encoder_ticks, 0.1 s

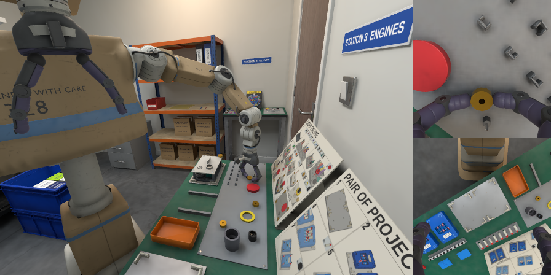R joints 134 -10 -91 85 -84 44 98, 284 10 1228, 0 0 -100, 0 100 0, 126, tips 0 -74 146, 0 74 147. L joints 37 77 -86 73 -40 2 78, 211 602 784, 1 0 -100, -99 16 -1, 23, tips 0 20 130, 0 -20 131. Torso joints 603. Base. Camera 674 -28 1287, -72 60 -34, 66 75 -7
3573,1930,1017,3017,1091,2543,3159,126,0,-74,146,0,74,147,2472,2919,1065,2881,1594,2069,2935,23,0,20,130,0,-20,131,603,0,0,2048

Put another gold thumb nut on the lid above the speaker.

3573,1930,1017,3017,1091,2543,3159,126,0,-74,146,0,74,147,2472,2919,1065,2881,1594,2069,2935,22,0,20,130,0,-17,130,603,0,0,2048
